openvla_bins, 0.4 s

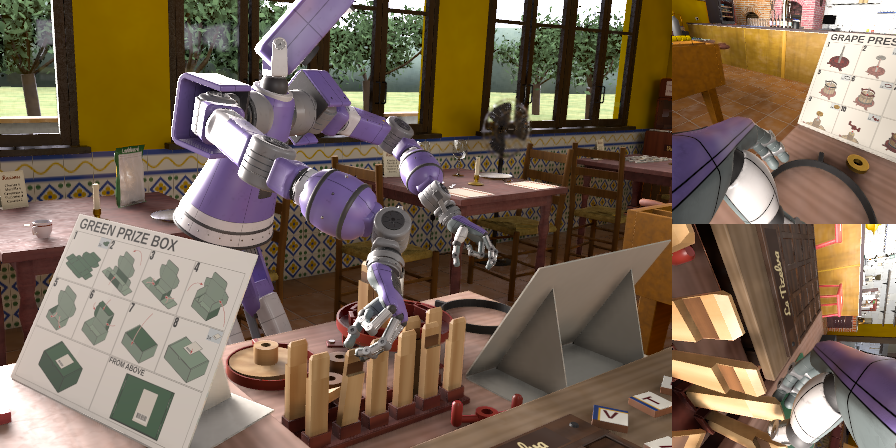R 36 201 1115, -66 73 -16, 57 35 -75, 19, tips 15 30 124, 24 63 126, 7 65 125, -10 40 66. L 362 102 1793, -8 92 -38, -100 -5 8, 68, tips 15 -5 125, 24 -88 125, 6 -88 125, -10 -41 65. Base. Camera 616, 3 -98 -22

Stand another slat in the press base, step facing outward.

127 138 130 127 130 128 14 128 132 128 128 122 128 128 124 128 128 128 128 128 128 128 128 128 128 182 128 128 128 128 128 128 128 128 128 128 128 128 128 128 128
